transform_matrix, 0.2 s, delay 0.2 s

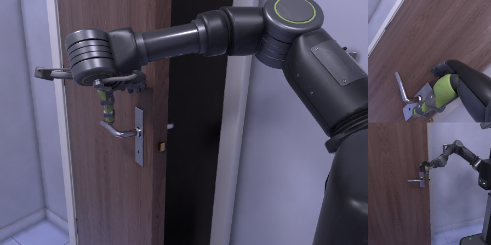R 562 -188 1109, 28 -37 -89, 38 -81 46, 83, tips 16 -2 113, 25 100 110, 7 102 114, -11 102 110, -28 95 92. Camera 104 229 1267, 53 -79 -31, -82 -57 5
matrix: 0.882 0.376 0.283 0.562 0.462 -0.807 -0.368 -0.188 0.090 0.456 -0.886 1.109; gripper: 0.083; thumb: 0.016 -0.002 0.113; index: 0.025 0.100 0.110; middle: 0.007 0.102 0.114; ring: -0.011 0.102 0.110; little: -0.028 0.095 0.092

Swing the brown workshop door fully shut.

matrix: 0.950 0.281 0.134 0.543 0.312 -0.867 -0.388 -0.273 0.007 0.411 -0.912 1.111; little: -0.030 0.099 0.090
